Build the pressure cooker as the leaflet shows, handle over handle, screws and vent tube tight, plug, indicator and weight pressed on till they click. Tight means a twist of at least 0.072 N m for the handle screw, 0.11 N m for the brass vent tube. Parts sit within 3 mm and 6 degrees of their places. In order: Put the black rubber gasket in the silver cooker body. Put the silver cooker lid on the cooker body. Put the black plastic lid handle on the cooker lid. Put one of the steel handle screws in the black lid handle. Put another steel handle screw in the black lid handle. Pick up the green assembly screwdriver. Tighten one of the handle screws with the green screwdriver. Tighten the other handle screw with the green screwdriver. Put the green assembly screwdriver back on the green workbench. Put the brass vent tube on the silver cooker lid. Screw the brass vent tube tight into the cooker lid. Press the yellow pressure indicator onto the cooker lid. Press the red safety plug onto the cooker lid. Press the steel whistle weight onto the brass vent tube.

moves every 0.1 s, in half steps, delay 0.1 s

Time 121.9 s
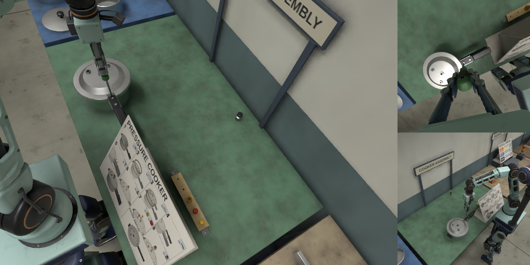C560 R442649394500600500541500409030e431553311

R502500500502388502500
R498500498502388500500
R498500500502388500500
R498500502500388500500
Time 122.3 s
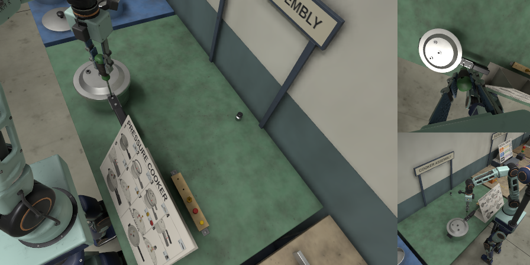C560 R442649394500600500596500472030e433553311

R500500502500388500500
R498500502500386500500
R498500498502386500500
R500500498502386500500
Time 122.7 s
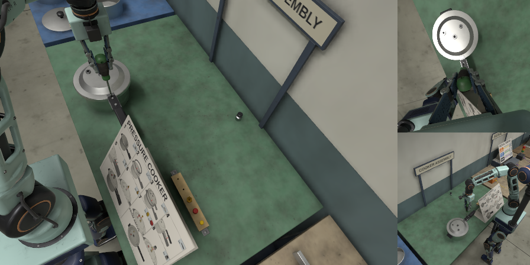C560 R442649394500600500584500554030e435553311

R500498500500388500500
R500498500500386500500
R498500502500386500500
R499500496502386500500
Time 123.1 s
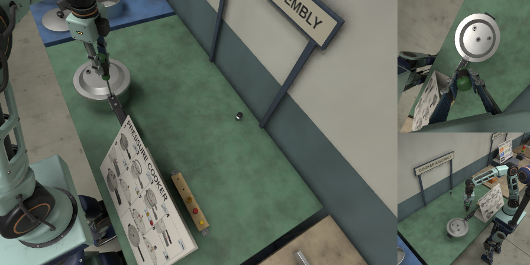C560 R442648394500600500514500599030e438554311

R501500496502388500500
R501500496502394500500
R500504502500434500500
R500510502500476500500
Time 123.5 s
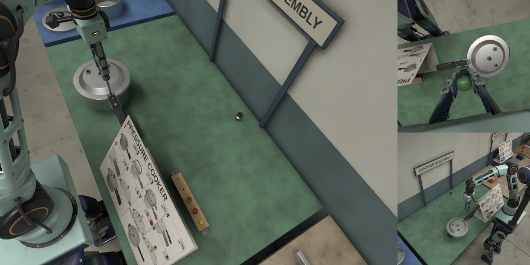C560 R442649393500600500436500577030e440554309

R500508500
hold
hold
hold
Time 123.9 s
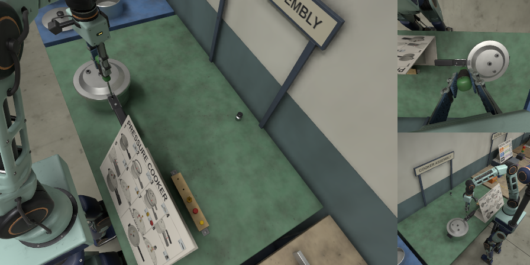C560 R442650394500600501428500570030e441554310

hold
R500502500
R498502502498506500500
R498504502498538500500
R500504502498572500500
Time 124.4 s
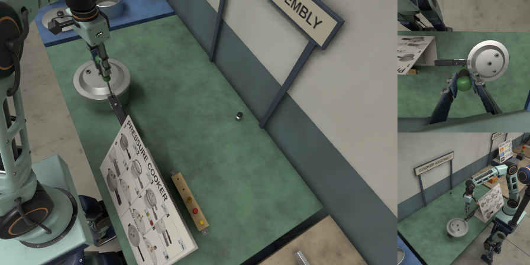C560 R441650394500600500429500571030e441554310

R502502498500588502500
R502502498500594502500
R498502502498594500500
R498502502498594500500
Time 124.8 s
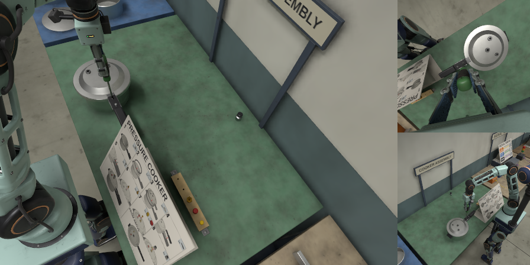C560 R442650394500600501482499598030e439554310

R502502502498592502500
R500502500500592502500
R498502500500592500500
R498502500500592500500
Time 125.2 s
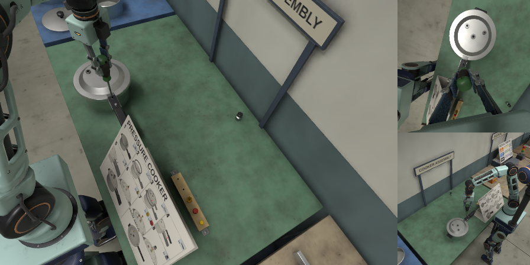C560 R442650394500600500551500586030e437554311

R500502500500592502500
R500502500500592502500
R500502500500590502500
R500502500500590502500
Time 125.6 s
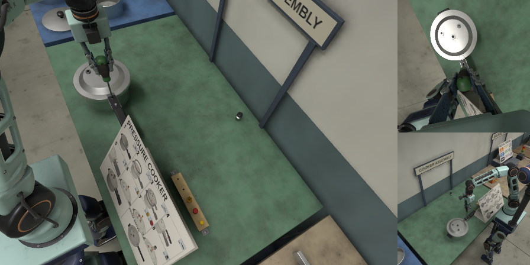C560 R442650394501600500594499533030e434553311

R500502500500592502500
R500502500500592502500
R500502500500592502500
R498500500500592500500
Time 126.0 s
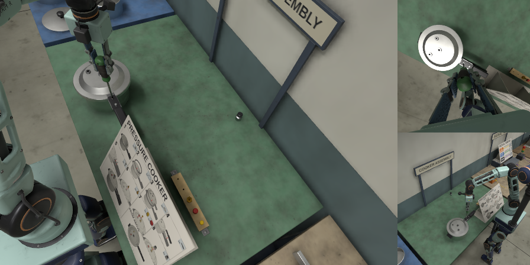C560 R442650394501600500594499465030e433553311

R498502500500592500500
R498502502500592500500
R500502498502592502500
R502500498502590502500
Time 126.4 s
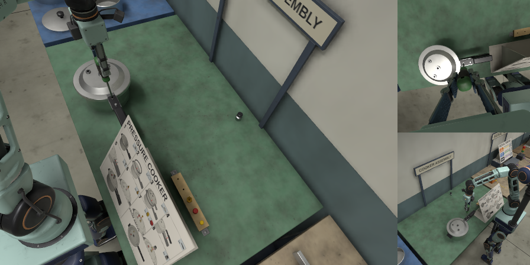C560 R442650393501600500549499413030e431553312

R500500500500500500500
hold
hold
hold
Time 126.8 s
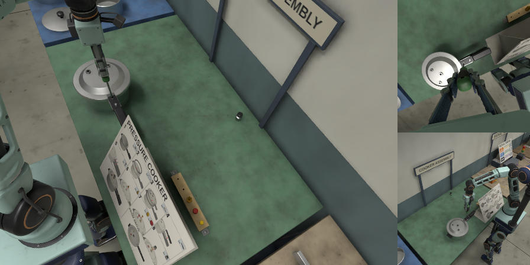C560 R442650393501600500533499406030e431553311

hold
R500500500500502500500
R500500500500514500500
R500500500500524500500
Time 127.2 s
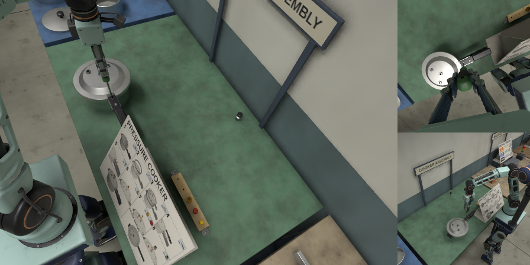C560 R442650393500600500533500405030e431553311

R500500500500524500500
R500500500500518500500
R500500500500512500500
R500500500500508500500
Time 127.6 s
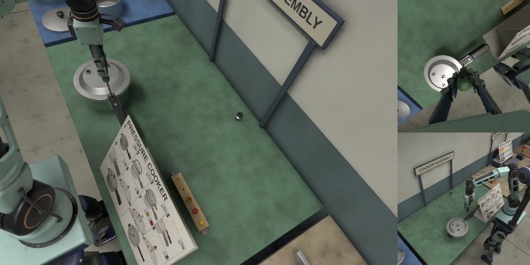C560 R442650393500600500517500401030e430553311

hold
hold
R500498500500496500500
R500496500500492500500
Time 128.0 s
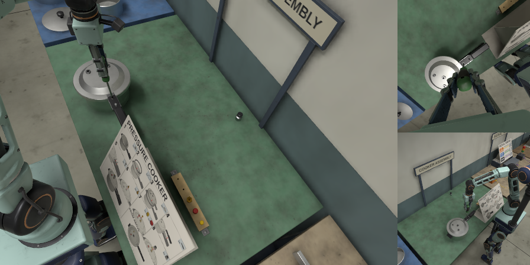C560 R442650393500600500514500401030e430553311

R500486500
R504478501500490502500
R504482499500454502500
R505490495502414500500
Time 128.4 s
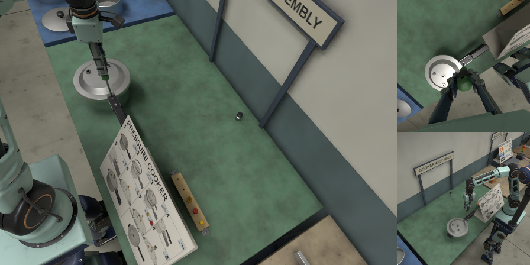C560 R442647393500600500520500402030e430553311

R505494495502396500500
R503498497500392500500
R505500497500392500500
R503500496500390500500
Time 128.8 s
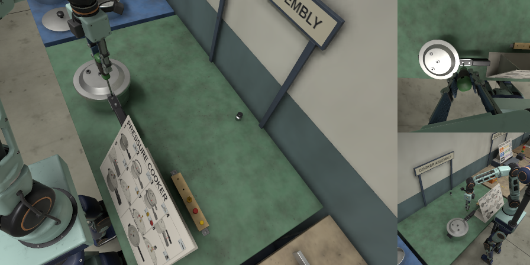C560 R443646393500600500579500439030e432552309

R501500496500392500500
R503500497500390500500
R503500496500392500500
R501500494500392500500
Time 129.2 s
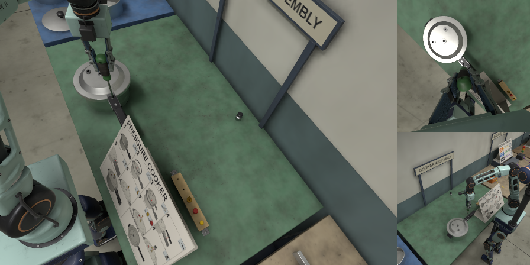C560 R444646392500600500598500517030e433552309

R501500494500394500500
R506500493502390502500
R508500491502390502500
R504500493500392500500
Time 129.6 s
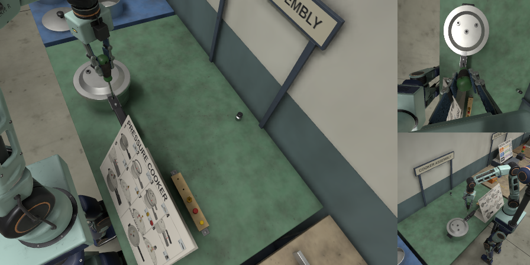C560 R444646391500600500554500584030e435552307

R499500494500392498500
R503500495500392500500
R504498489502392500500
R508498491502392502500
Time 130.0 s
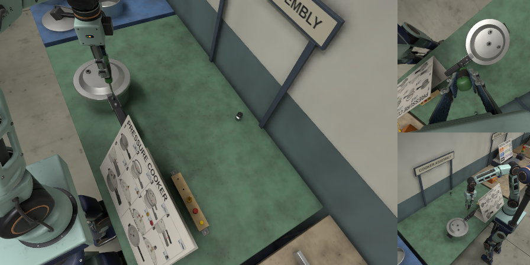C560 R445647389500600500475500597030e436552306

R504500493500392500500
R505502495500400500500
R505500497500438500500
hold
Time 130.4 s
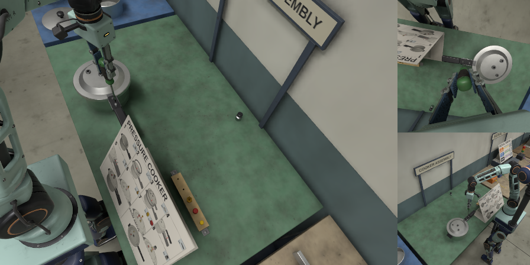C560 R446647387500600500414500550030e438552304

R500500500500496500500
hold
hold
hold
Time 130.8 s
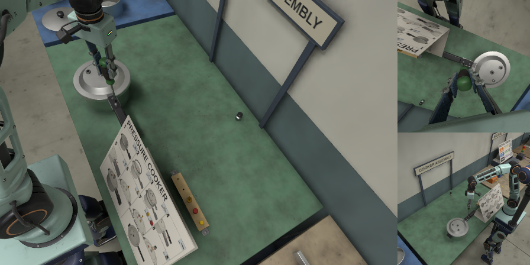C560 R447647387500600500409500541030e438552304

R497502495
R494506491
R496506491
R499506496
hold
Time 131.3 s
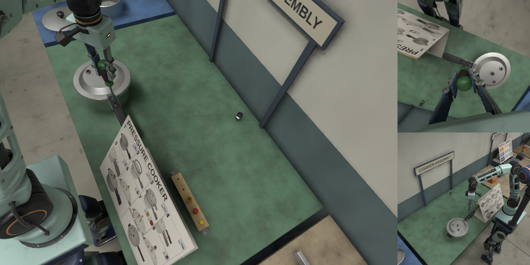C560 R446648386500600500409500541030e437551303

hold
hold
R498500498502504500500
R500500500500532500500
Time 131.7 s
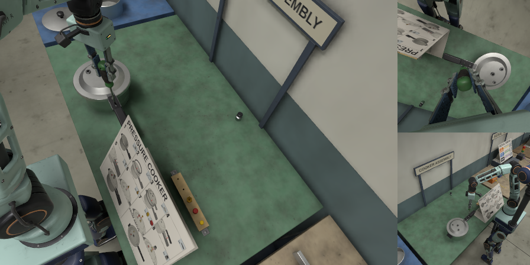C560 R446648386500600500409500541030e437551303

R500500500500560500500
R500502500500572500500
R500502500500576500500
R500502502498574500500
